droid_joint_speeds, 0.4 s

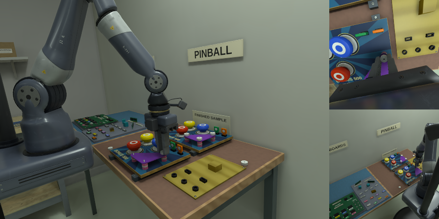R joints 37 38 108 0 34 -43, 349 -219 51, 0 0 -100, 10 -100 0, 19. Torso joints 495. Base. Camera 12 -725 312, 56 80 -21, 80 -59 -9

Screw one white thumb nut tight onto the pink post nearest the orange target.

[0.00, 0.00, 0.00, 0.00, 0.00, 0.29, 1.00, 0.000, 0.000, 0.000, 0.000]
